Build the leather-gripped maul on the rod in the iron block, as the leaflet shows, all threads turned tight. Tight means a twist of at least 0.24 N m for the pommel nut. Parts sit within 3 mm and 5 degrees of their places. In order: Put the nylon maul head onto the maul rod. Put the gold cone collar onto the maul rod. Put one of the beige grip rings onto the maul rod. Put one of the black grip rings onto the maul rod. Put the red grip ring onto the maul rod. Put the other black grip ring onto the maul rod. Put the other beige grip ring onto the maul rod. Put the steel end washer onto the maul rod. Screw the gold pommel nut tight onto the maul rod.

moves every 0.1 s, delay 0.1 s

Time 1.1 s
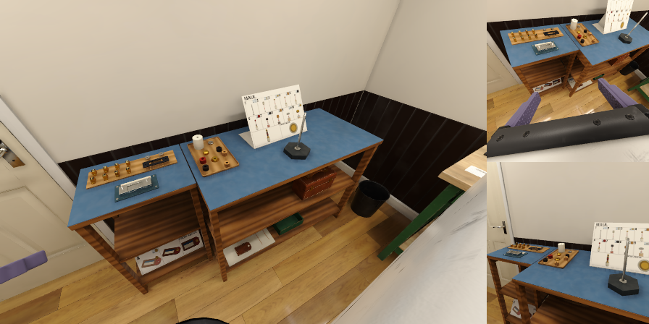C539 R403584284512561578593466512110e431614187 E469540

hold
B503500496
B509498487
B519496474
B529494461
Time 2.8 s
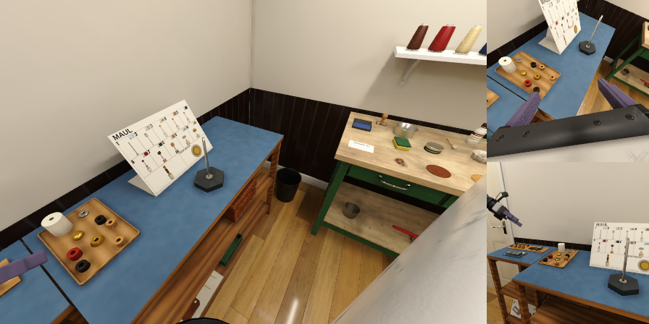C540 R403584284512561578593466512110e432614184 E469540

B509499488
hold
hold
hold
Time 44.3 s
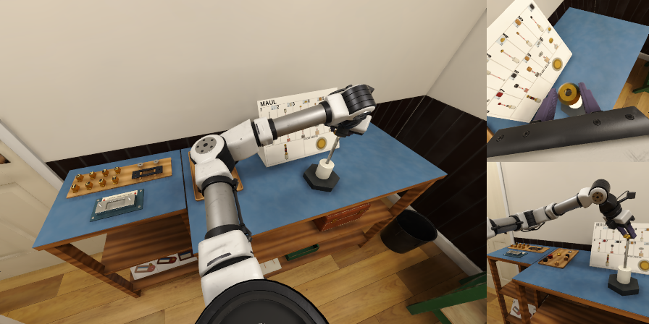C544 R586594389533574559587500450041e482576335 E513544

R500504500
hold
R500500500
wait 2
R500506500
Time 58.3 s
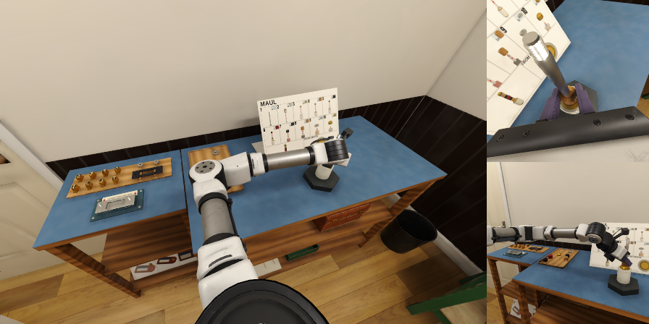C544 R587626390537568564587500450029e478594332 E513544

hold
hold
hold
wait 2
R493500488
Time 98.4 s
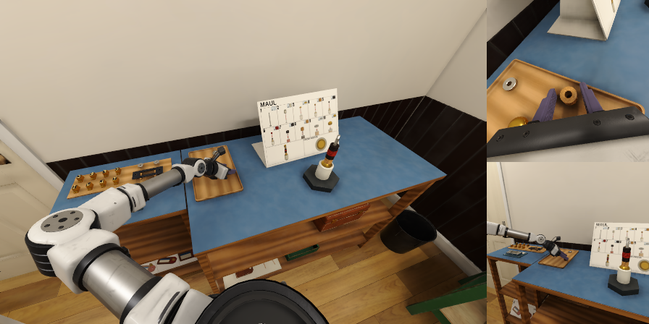C544 R484653399546565561580500440045e424582286 E513544

R500501500
hold
R499499500500499500460
R500500500500499500460
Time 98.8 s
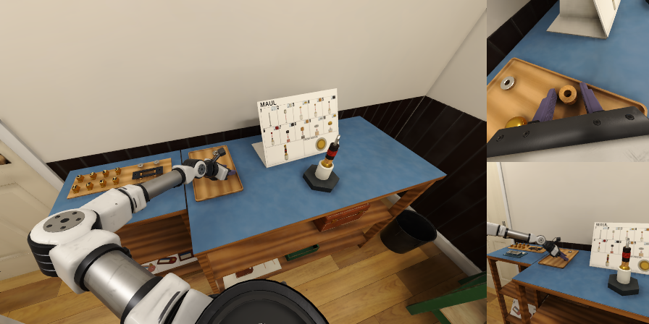C544 R484654399546565561580500440045e424582286 E513544

R500500500500500500460
hold
hold
hold
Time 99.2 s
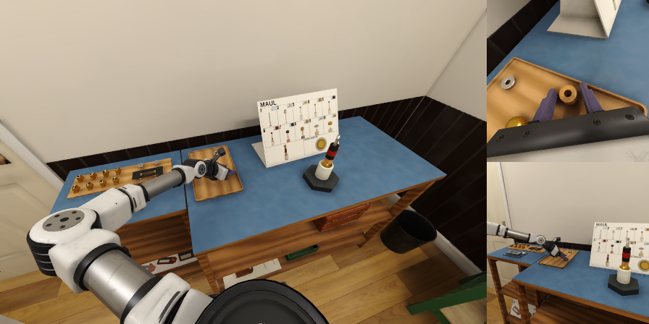C544 R484654399546565561580500440045e424582286 E513544

hold
hold
R500500500500500500468
hold
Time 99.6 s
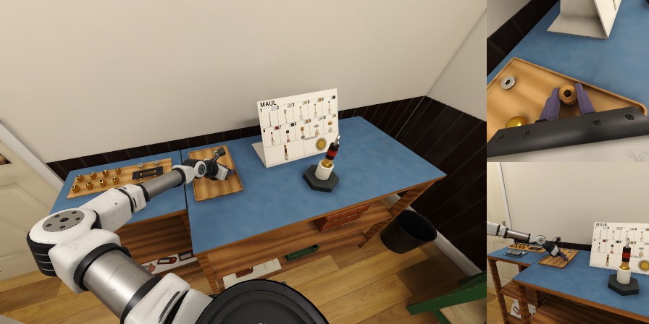C544 R484654399546565561580500440029e424582286 E513544

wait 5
R500487500
R502474500
R511465499
R522464498500499500500
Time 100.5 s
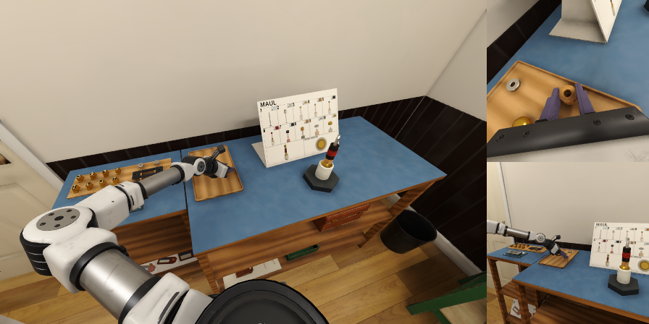C544 R484649399545565561580500440029e423578286 E513544

R534467497
R542471496499498500500e521448519
R546473496499498500500e521460518
R546473495500498500500e516478514
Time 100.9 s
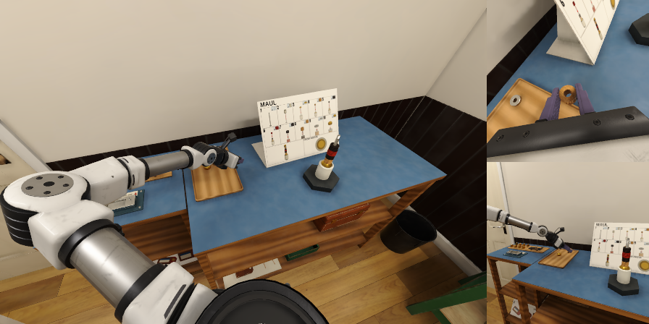C544 R497634398545565562581500441029e429558291 E513544

R545471496500498500500
R546472496500498500500
R546472496500498500500
R546472496500498500500
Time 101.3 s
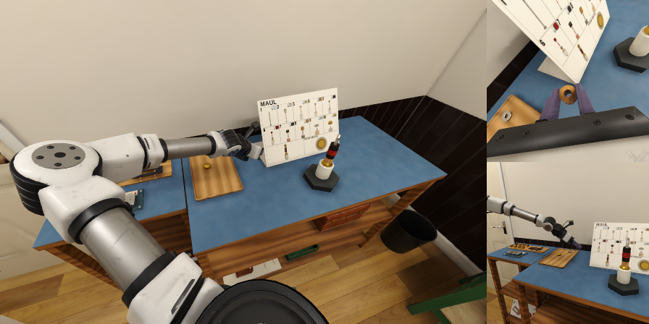C544 R517622396543565562582500443029e435551297 E513544

R545472496500498500500
R546472495501498500500e516505521
R546472495501498499500e518506522
R545472496500498499500
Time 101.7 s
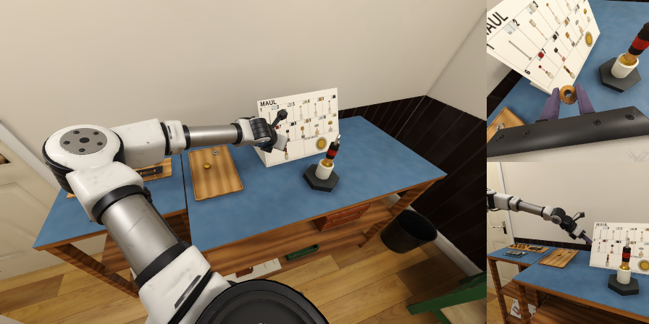C544 R536610394541565564584500446029e441551305 E513544

R545472496500498500500e527497523
R546472495500498500500e529503525
R546473495500498500500
R546474496
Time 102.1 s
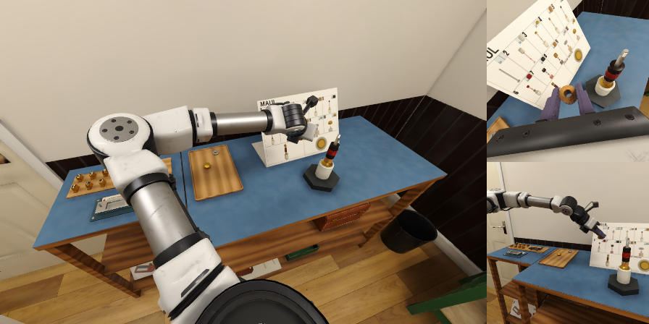C544 R555598393539565565586500448029e452551315 E513544

R545478496500499500500e537502523
R544485496500499500500e535508522
R539495496
R533500497
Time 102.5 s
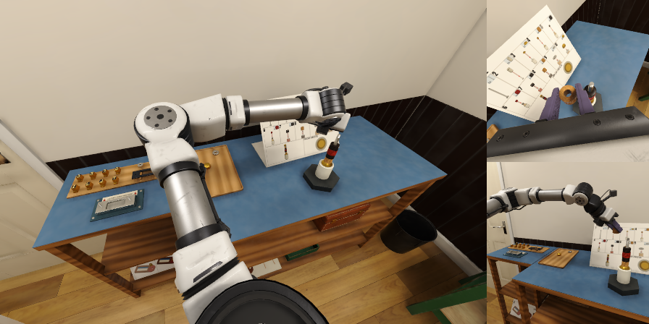C544 R575589391538565566587500450029e467550324 E513544

R524504497
R516507498
R508507499
R503506500
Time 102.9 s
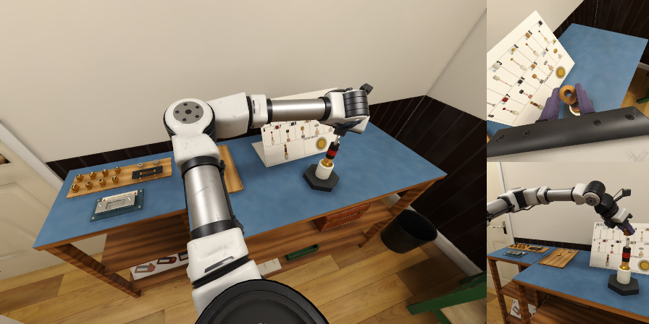C544 R586590390538565566587500450029e476551329 E513544

hold
R500502500
hold
hold
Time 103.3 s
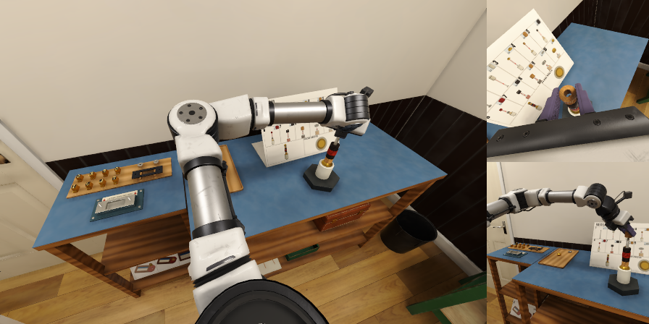C544 R586592390538565566587500450029e477552329 E513544

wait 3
R500501500500499500500
R500504499
R500505499
R500506499
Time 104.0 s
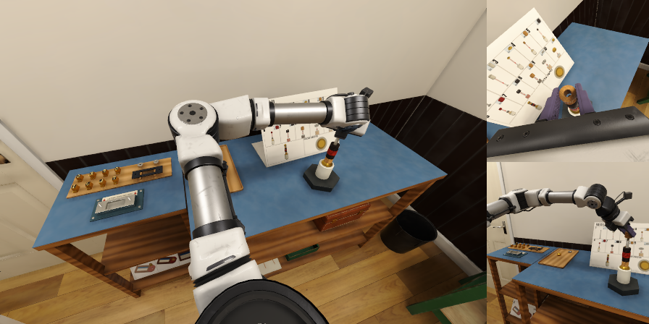C544 R586593390538565566587500451029e477552329 E513544

R500505500
hold
R500500500
hold
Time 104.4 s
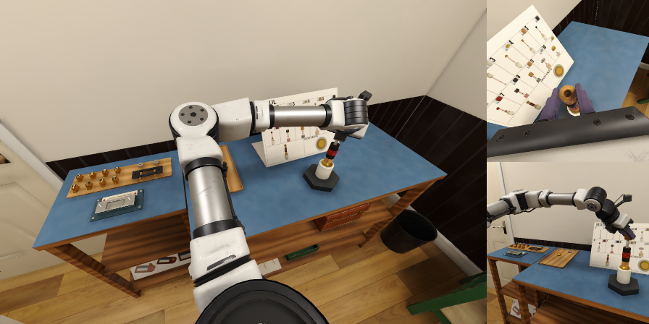C544 R586595390538565566587500451029e477553329 E513544

hold
R500506500
R499515500
R500520501501500500500
R500519501
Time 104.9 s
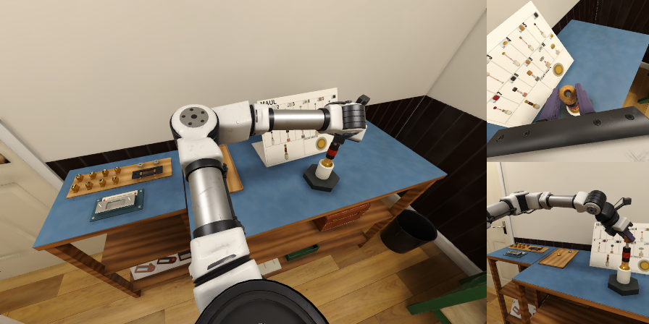C544 R586599390538565566587500451029e477554330 E513544

R500515500
R499509499
R499505499
hold
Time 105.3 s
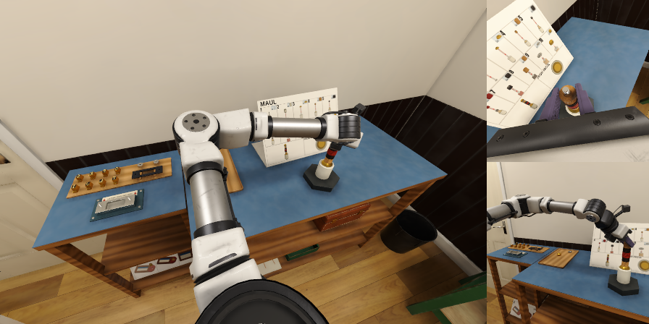C544 R586604390538564567587500451029e477558331 E513544

hold
R500501501500500501514
hold
hold
hold
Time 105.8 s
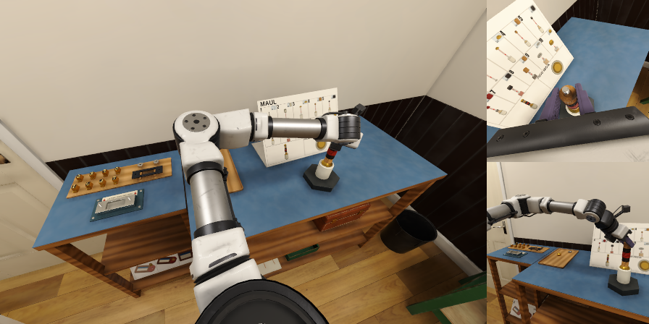C544 R586604390537564567587501451029e477558331 E513544

hold
hold
hold
hold
R493499488
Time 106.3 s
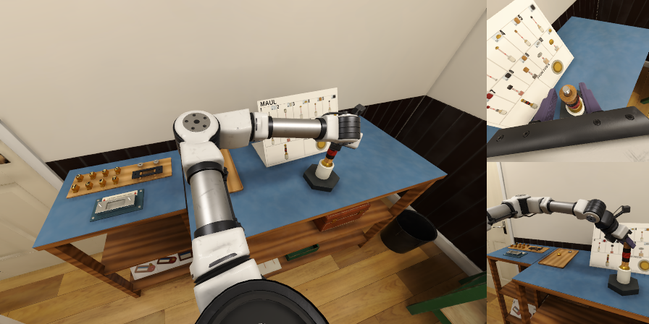C544 R586604390537564567587501451043e477558331 E513544

R484498478500500500505
R470501480500497500500
R459506490500495500500
R452513505500493500500e466503484
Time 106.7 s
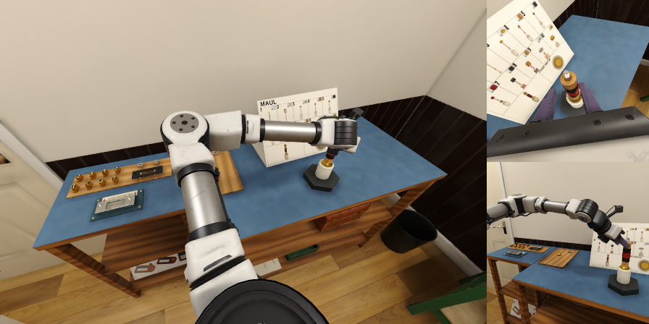C544 R580604383536564567588501452043e470557328 E513544

R451517516500491500500e469506485
R451518521501490500500e472510486
R450518522501490500500e473511485
R449518523500491500500e476511485
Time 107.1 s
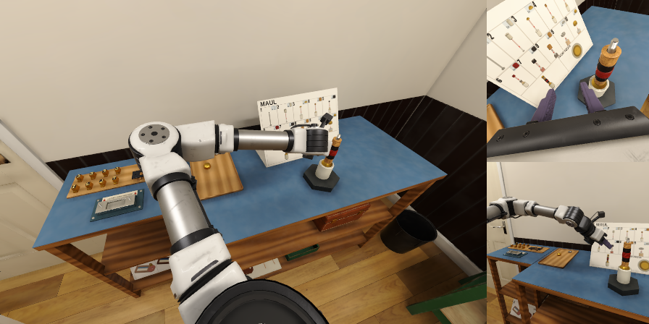C544 R559611388528564572593501463048e457560322 E513544

R449518523500491500500e477512485
R450518522501491499500e479511485
R450518521501490500500
R450518522501490500500
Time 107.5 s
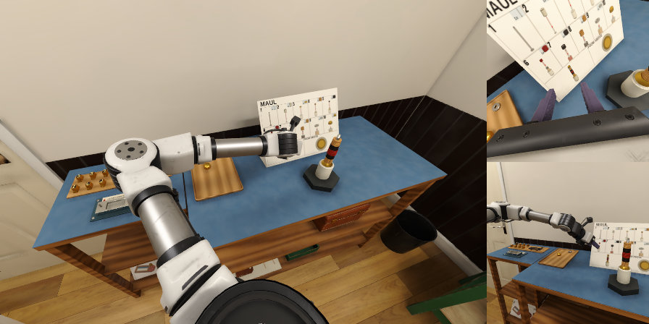C544 R538618397519563575597501475048e447565315 E513544

R450518522501491500500
R450518522501491500500e487511488
R450518521501491500500e490509490
R450518521500491500500e491510491
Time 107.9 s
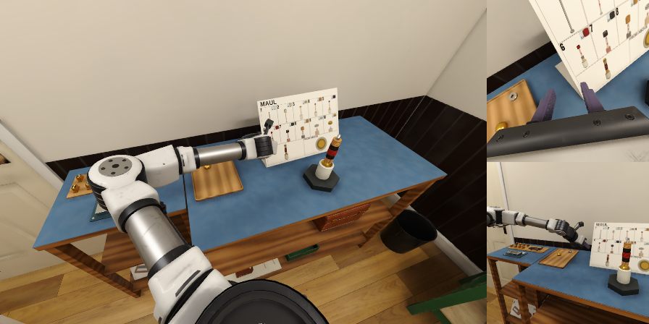C544 R516626406508562578599501489048e440571309 E513544

R450518521500491500500e491512491
R449518521501490500500e493513493
R450518521501490500500e494514494
R451518521501491500500e495512496
